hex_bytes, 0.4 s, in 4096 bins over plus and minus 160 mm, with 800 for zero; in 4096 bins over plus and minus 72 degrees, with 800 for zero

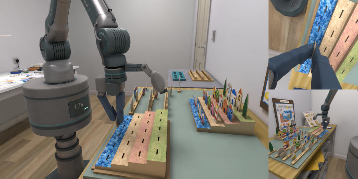R -60 254 500, 0 100 1, 98 0 -18, 2. Base. Camera 335, -1 29 96, 100 3 0

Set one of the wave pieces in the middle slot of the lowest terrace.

7F17FF8CF805803816FEC800800800
